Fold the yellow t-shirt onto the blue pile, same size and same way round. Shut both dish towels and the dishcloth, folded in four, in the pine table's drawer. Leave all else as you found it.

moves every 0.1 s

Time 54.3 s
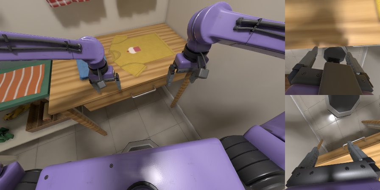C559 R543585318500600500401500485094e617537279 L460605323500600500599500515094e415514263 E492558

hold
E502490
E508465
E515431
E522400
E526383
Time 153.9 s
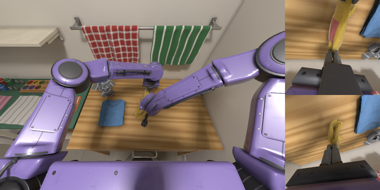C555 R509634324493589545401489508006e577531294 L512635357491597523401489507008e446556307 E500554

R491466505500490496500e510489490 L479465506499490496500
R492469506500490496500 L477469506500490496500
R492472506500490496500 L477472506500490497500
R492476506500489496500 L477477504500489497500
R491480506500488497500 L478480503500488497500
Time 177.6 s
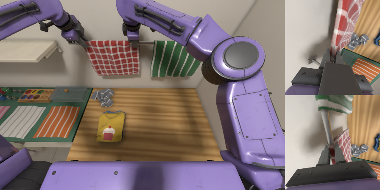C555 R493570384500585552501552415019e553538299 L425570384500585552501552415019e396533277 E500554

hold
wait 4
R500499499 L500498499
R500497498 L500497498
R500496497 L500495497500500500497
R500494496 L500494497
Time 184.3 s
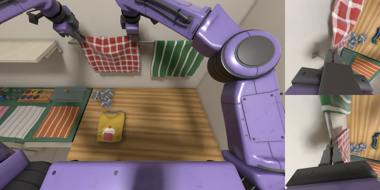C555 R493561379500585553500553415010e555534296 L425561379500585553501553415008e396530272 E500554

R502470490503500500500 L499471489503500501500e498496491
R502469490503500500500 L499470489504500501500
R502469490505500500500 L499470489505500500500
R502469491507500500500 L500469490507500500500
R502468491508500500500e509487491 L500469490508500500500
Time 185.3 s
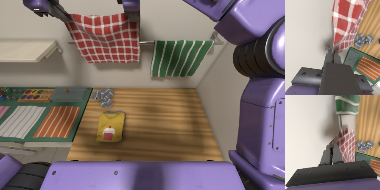C555 R494536371500573568500568427010e560523288 L425536370500573568500568427008e392527262 E500554

R503471486509500500500 L503471487510500500500e490506492
R503471485509500500500 L503471485509500500500e489509494
R503471484509500500500 L503471483509500500500e489509495
R503470482509500500500 L503471482508500500500e490509496
R504471480508500500500 L504471480508500500500e491509496
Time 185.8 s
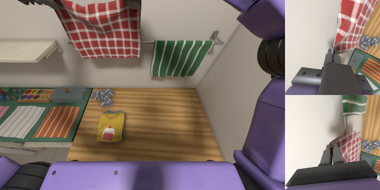C555 R496524365499563577500577437010e564518283 L426524364500563577500577437008e388530259 E500554

R505473478508500500500 L505473479508500500500e492509496
R506477477508500500500 L506477477508500500500e491510495
R506483476507500500500 L506483477507500500500e490512496
R508491475 L507491476e491511497
R509499475500500500500 L509499475501500500500e493508496
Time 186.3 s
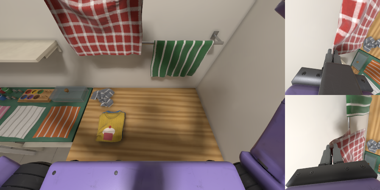C555 R498515356499555584500584445010e570513277 L428515355500555583500583445008e384534258 E500554

R511506474498500500500 L511506474498500500500e494507496
R512511474496500500500 L513510473497500500500e494507497
R512513477 L512512477497500500500e494507498
R510512482497501500500 L509511482497500500500
R506508489 L505508489
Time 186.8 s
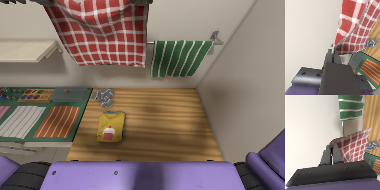C555 R502519346499557582500582443010e578512272 L433519346500557582501582443008e381537256 E500554

L502505495
hold
hold
hold
hold
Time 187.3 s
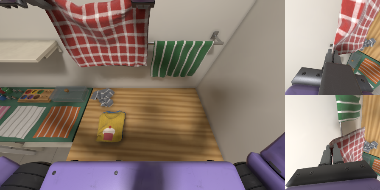C555 R503520345500558581500581442010e578511271 L433520344500558581501581442008e381537256 E500554

R501500499
hold
hold
hold
hold
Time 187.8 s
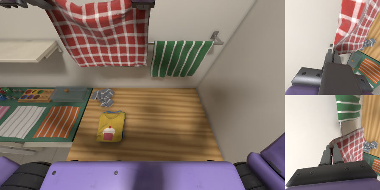C555 R503520345500558581500581442010e579511271 L433520344500558581501581442008e381537256 E500554

hold
hold
hold
hold
hold
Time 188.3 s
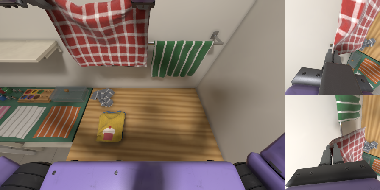C555 R503520345500558581500581442010e579511271 L433520344500558581501581442008e381537256 E500554

hold
hold
hold
hold
hold
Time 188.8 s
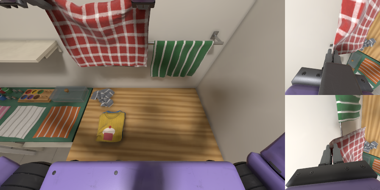C555 R503520345500558581500581442010e579511271 L433520344500558581501581442008e381537256 E500554

hold
B497500500
B488500500
B476500500
B464500501
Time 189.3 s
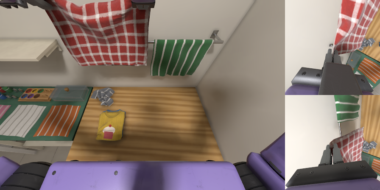C555 R503521345500559581500581441010e579511269 L433521344500559581501581441008e381537254 E500554

B454500501
B445500501
B438500501
B434500501
B431500501
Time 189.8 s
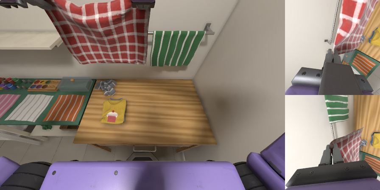C555 R503520345500558581500581442010e579511271 L433520344500558581501581442008e381537256 E500554

B431500501
B433500502
B438500502
B445500501
B454500501
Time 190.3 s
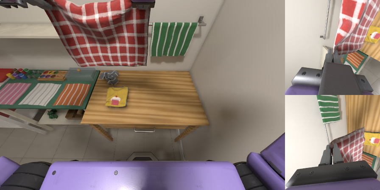C555 R503520345500558582500582442010e579512273 L433520344500558582501582442008e381537257 E500555

B464500501
B475500500
B487500500
hold
hold
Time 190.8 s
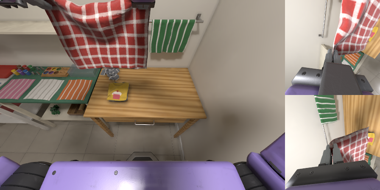C555 R503520345500558582500582442010e579511272 L433520344500558582501582442008e381537257 E500555

hold
hold
hold
hold
hold
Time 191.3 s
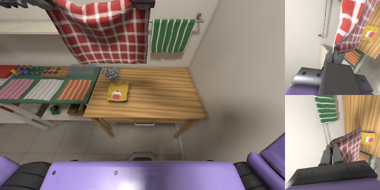C555 R503520345500558581500581442010e579511272 L433520344500558581501581442008e381537256 E500554

R500503501 L500503501
R500510502e500509500 L500510502e500509500
R500518501e500518500 L500518501e500518500
R500526499e500526500 L500526499e500526500
R500530499e501528500 L500530499e499529500
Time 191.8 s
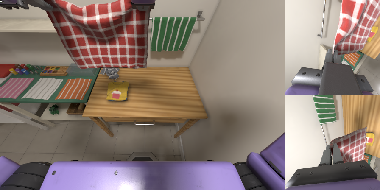C555 R503521345500558581500581442010e579511271 L433521344500558581501581442008e381537256 E500554

R500530500e501528500 L500530500e499529500
R501526500e500527500 L500526500e501526500
R501516500e499521500 L500516500e502518501
hold
hold
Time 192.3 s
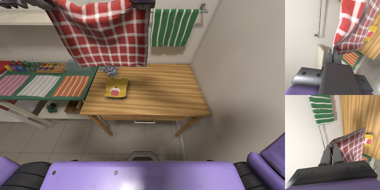C555 R503520345500558581500581442010e579511271 L433520344500558581501581442008e381537256 E500555

hold
hold
hold
hold
hold
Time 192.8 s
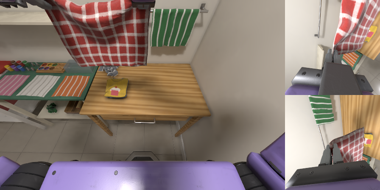C555 R503520345500558581500581442010e579511271 L433520344500558581501581442008e381537256 E500554

R500500500
hold
R501501501 L501501501
R505505506 L505505506
R511510513499500500500 L511510513499500500500
